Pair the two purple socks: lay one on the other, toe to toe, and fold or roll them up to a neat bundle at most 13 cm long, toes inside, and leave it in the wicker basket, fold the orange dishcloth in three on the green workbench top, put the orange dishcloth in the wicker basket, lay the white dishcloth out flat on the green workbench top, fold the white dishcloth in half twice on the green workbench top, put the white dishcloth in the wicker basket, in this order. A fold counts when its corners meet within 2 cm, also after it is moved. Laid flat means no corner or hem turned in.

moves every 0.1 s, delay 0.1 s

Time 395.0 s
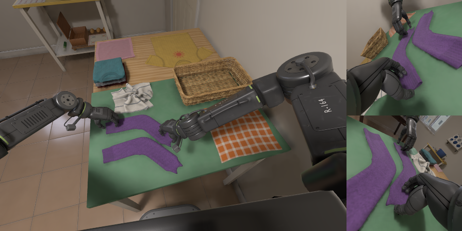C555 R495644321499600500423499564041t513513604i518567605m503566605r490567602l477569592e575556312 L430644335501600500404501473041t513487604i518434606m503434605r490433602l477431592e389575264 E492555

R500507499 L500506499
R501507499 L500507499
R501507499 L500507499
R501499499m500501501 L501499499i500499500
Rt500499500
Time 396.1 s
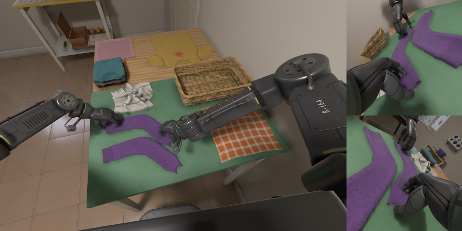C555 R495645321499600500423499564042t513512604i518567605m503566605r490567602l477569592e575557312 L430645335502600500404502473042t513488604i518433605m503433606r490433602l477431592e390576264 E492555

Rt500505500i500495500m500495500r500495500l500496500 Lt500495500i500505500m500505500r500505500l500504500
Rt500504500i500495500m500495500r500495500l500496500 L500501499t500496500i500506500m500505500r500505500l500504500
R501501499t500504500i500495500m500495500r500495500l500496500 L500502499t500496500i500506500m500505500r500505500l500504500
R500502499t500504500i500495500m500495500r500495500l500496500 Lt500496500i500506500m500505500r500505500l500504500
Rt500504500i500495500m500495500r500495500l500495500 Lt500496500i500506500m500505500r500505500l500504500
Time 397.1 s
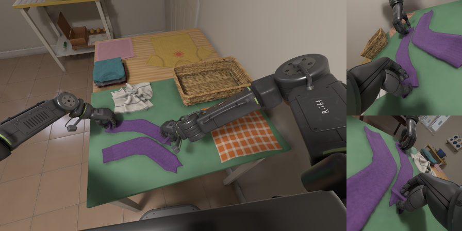C555 R495646322498600500423499564017t513524605i517554606m504553605r490552602l477555592e574558312 L430646336502600501404502473016t513476605i518447606m503446606r490448602l477444592e390577264 E492555

Rt500505500i500494500m500495500r500494500l500494500 L499502499t500495500m500505500r500505500l500506500
R501503499t499505500i500493500m500495500r500494500l500494500 Lt500495500i500507500m500506500r500506500l500506500
Rt499505500m500495500r500494500l500494500 Lt500495500i500506500m500506500r500506500l500506500
R501503499t500505500i500498499m500494500r500494500l501494500 L499503499t500495500i500507499m500506500r500506500l501506500
Rt500505500m500494500r500495499l501494500 Lt500494500i500507498m500506500r500505500l501506500
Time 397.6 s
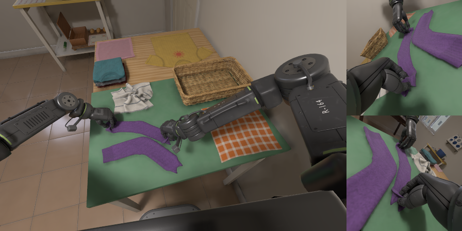C555 R495645322498600500423498564005t513530605i518548607m504547606r490544603l476546592e575558312 L430646336502600501404502473003t513470605i518455606m503454606r489456603l476454592e390577265 E492555

R502502499t500506500m500494500 Lt500493499m500500499
Rt500507499m500499499 L499502499i499504499m500501499
Rt500509499r500499500 Lt501489496i498507497m500504498
R501503499t500509497i500495499m500495498 Lt501483494i498511496m500506498
Rt501514495i500492498m500493498 Lt502479492i498513495m500507498
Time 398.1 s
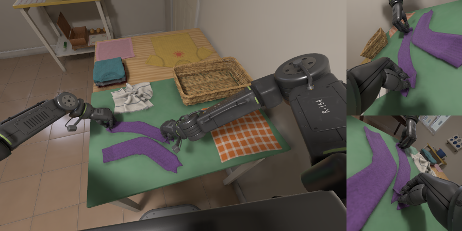C555 R495645322499600500423499564000t513534606i518548606m503545606r489539602l477540592e575557312 L430646336502600500404502473000t513469606i518456606m503456605r489461603l477460592e390577265 E492555

Rt502521492i499487496m501490497
Rt502521492 L499503499
hold
Lt504479492
hold
hold
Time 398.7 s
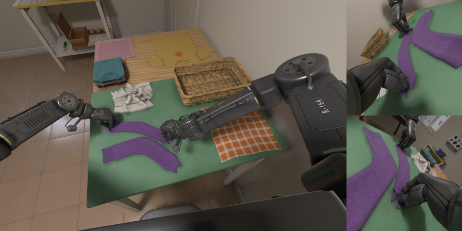C555 R495645322499600501423499564000t513535606i518547606m504544607r489538602l477540592e574557312 L430646336502600500404502473000t510469605i514457606m503458605r489461603l477460592e390577265 E492555

R501495499t501520492i499489496 L499494499t504480492
R501487499t501519493i499490496 L500486499t504481493i502512496
R501478499t501518493m500492496 L500477500t504482494m501504498
R501474499t501517494i500491497 L501473499t503483494i502511496
R501480498t501516494 L501479498
Rm500493497 Lt503484494
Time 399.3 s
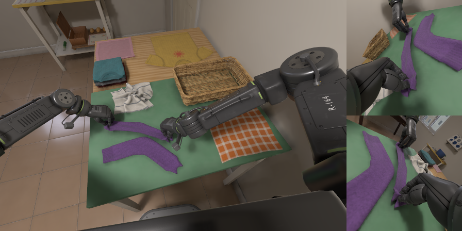C555 R495640321499600500423499564000t513535606i518547606m504543607r489538602l477540592e576553312 L430640335501600500404501473000t511469605i516457606m503458606r489461603l477460592e388574263 E492555

Ri499492497 Li500510496
Rt501515495
hold
Lt502484495
hold
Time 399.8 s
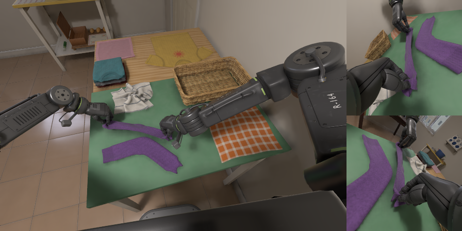C555 R495637321499600500423499564000t513535606i518547606m504543607r489538602l477540592e576551312 L430637335501600500404501473000t512469606i517458605m503459605r489461603l477460592e387573263 E492555

hold
hold
R501500499
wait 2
R507489495501498500500e509495497 L509488493500499501500
R513478492501497500500e518487494 L517477487500498501500
R518468488501496500500e525479491 L525467481500496501500e492490494
R520466484500495500500e525475490 L528464476500496500500e487483488
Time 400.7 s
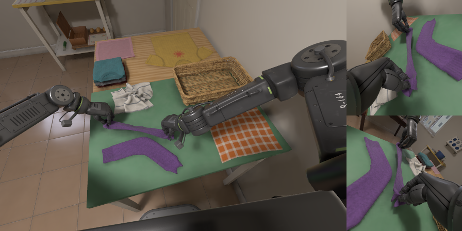C555 R498633320499600501422499562000t513535606i518547606m504543607r489538602l477540592e579550311 L433633333501600500404501472000t512469606i517458605m503459605r489461603l477460592e386572261 E492555

R516475474500496499500 L523474467500496500500
R510488464500497499500 L515488458500497500500
R502506457 L505506453
R497519456500499500500 L498519454
R495527460e489535503 L495527459
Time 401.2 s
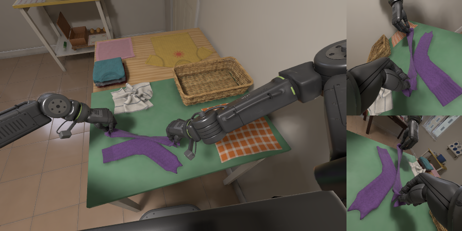C555 R502627307500600501419499558000t513535606i518547606m504543607r489538602l477540592e587546308 L440627318500600501406500467000t512469606i517458605m503459605r489461603l477460592e379566253 E492555

R495530465 L495530465
R496530474 L496530473
R498530481 L497529481
R499526487e498530494 L499526488
R500521492e502526492 L499521492
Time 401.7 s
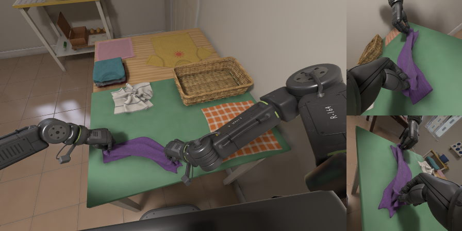C555 R500640296499600501419499558000t513535606i518547606m504543607r489538602l477540592e582561308 L438639306500600500406500467000t512469606i517458605m503459605r489461603l477460592e377567244 E492555

R501513495e504518493 L500513495
R501506498e503509496
hold
hold
hold
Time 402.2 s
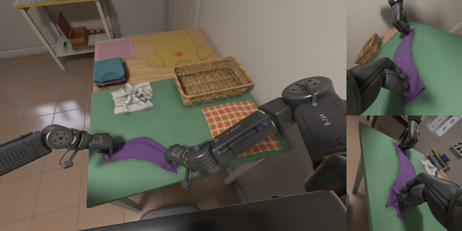C555 R500644294499600501419499558000t513535606i518547606m504543607r489538602l477540592e583568306 L438644304500600500406500467000t512469606i517458605m503459605r489461603l477460592e377569243 E492555

R501500498t500514495i499492497m500494497 L499500499t501485495i500509497m500502499
R502500498t500503498i499501499m500504499r499509502l497508502 L498500499t501493497i500500499m500495500r499493501l498494501
R503500497t499483500i500517500m500516500r498522503l496522502 L498500498t500509499i501483502m500486500r499482501l497482502
R504500497t499469499i500525499m500531499r500531501l498531500 L498500498t500521499i500477500m500477500r498472500l499472500
R504500497t500469499i500526499m500526499r500526499l502527498 L498500498t500524500i499480499m500482500r500475500l501476499
Rt500480499i500515499m500517499r502515498l503516497 L497499499t500516500i499485498m500484500r501486499
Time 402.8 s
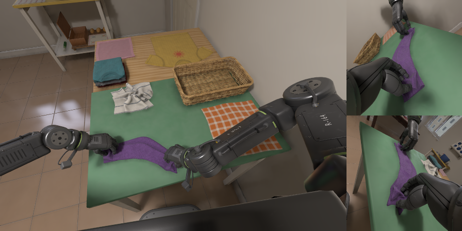C555 R501644293499600501419499558035t512516606i518565606m503563607r488563605l473565594e584568306 L437644304500600500406500467026t513480605i518441607m503442605r488440604l475439594e377569243 E492555

R503500498m500508499r501509498l502508498 L498499499r502494499l502494498
R503500498l501504499 L498500498i500496500r501498499
R503500497l501503499 L498500498
L498499498l500499500
R502497498 L497493499
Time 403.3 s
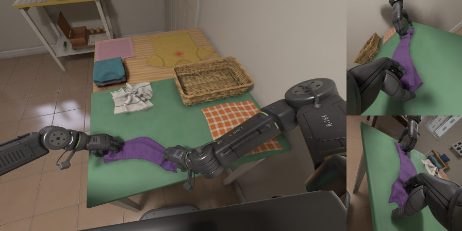C555 R502644293499600501419499558060t513503605i518575605m503576605r489576602l477577591e585568305 L436644304500600500406500467048t513491605i518430605m503430605r489430602l477429591e377569242 E492555

R501493500 L496486499
R501489501 L492480498
R500488500 L488478496
R500487500 L484480494
R500488500 L484483494
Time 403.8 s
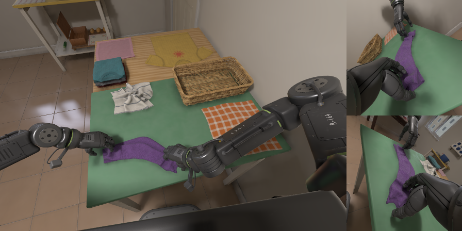C555 R502641293499600501419499558060t513503605i518575605m503576605r489576602l477577591e586567305 L432638303500600500406500467049t513491605i518430605m503430605r489430602l477428592e375566240 E492555

L489489495
hold
R501498500
hold
hold
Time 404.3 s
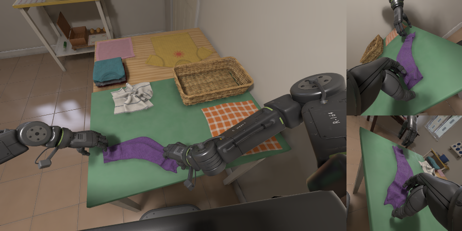C555 R502638293499600501419499558060t513503605i518575605m503576605r489576602l477577591e586565306 L429634302500600500406500467049t513491605i518430605m503430605r489430602l477428592e374562236 E492555

hold
R496508502500500501500
R493516504501499502500
R493521504e492513500
R496519502e494511499
R499512501e496507499
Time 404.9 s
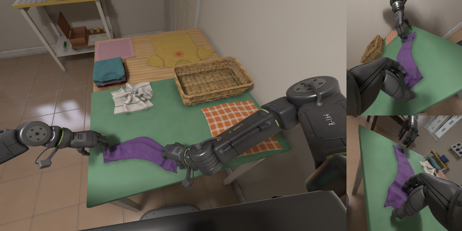C555 R500642294498600501418497557060t513503605i518575605m503576605r489576602l477577591e585568306 L429635302500600500406500467049t513491605i518430605m503430605r489430602l477428592e374562236 E492555

Re498504499
R501501499
hold
hold
Rt500504500i500495500m500495500r500495500l500495501
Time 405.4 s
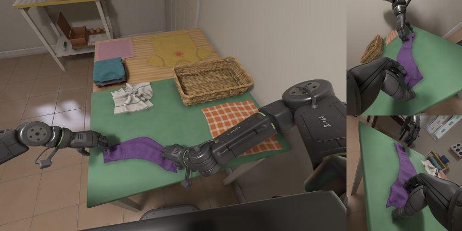C555 R500645295497600502418497557060t513503605i518575605m503576605r489576602l477577591e584570305 L429635302500600500406500467049t513491605i518430605m503430605r489430602l477428592e374562236 E492555

hold
Ri500495500m500495500r500495500l500495500
Rt500504500i500495500m500495500r500495500l500496500
Ri500495500m500495500r500495500l500496500
R501501499t500504500i500495500m500495500r500495500l500495500
Rt500503500i500495500m500495500r500495500l500495500
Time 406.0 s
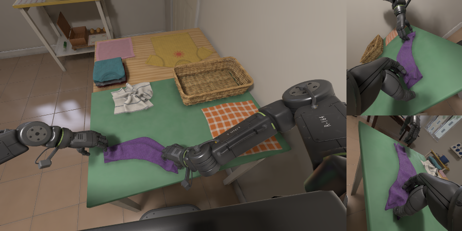C555 R500645295497600502418497557047t513509605i518569605m503569605r489567602l477569592e584570305 L429635302500600500406500467049t513491605i518430605m503430605r489430602l477428592e374562236 E492555

R501502499t500504500i500495500m500495500r500495500l500496500
Rt500504500i500495500r500495500l500495500
Rt500504500i500495500m500495500r500495500l500495500
Rt500505500i500495500r500495500l500495500
Rt500505500i500495500m500496501r500495500l500495500
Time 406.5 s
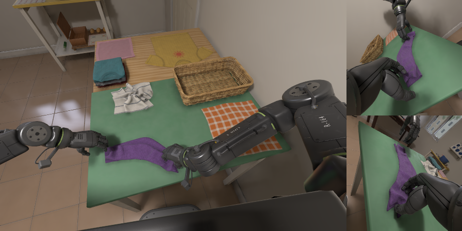C555 R499645295497600502418496557037t513514605i518564605m503563605r489560602l477561592e584570305 L429635302500600500406500467049t513491605i518430605m503430605r489430602l477428592e374562236 E492555

R502503499t500505500i500495500m500496501r500495500l500495500
Rt500505500i500495500m500495500r500495500l500495500
Rt500506500i500495500m500495500r500495500l500495500
R502502499t500506500i500495500m500495500r500495500l500495500
Rt500506500i500494500m500495500r500495500l500495500
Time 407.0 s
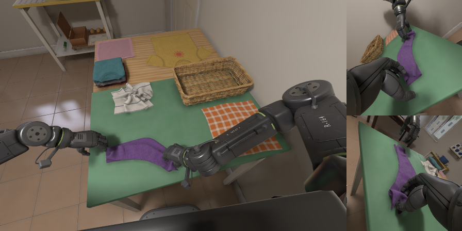C555 R499645295497600502418496557024t513521605i518559605m503558605r489552602l477553592e584570305 L429635302500600500406500467049t513491605i518430605m503430605r489430602l477428592e374562236 E492555

Rt500505500i500494500m500495500r500495500l500495500
Rt500506500i500494500m500495500r500495500l500495500
Rt500506500i500494500m500495500r500494500l500495500
Rt500506500i500493500m500495500r500494500l500494500
Rt499507500i500493500m500495500r500494500l500494500
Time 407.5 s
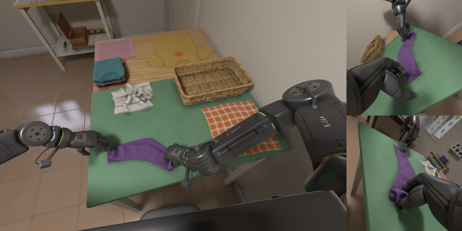C555 R499645295497600502418496557010t513529605i518552606m503552605r489544603l476546592e584570305 L429635302500600500406500467049t513491605i518430605m503430605r489430602l477428592e374562236 E492555

Rt499507499i500492499m500494500r500495500l501495500
Rt499508499m500494499
R502503498t500509499i500498499m500494500
R502502498t500506498i499496499m501498499r500500499l500501500
Rt500512496i499492498m501496498r500500499l500501500
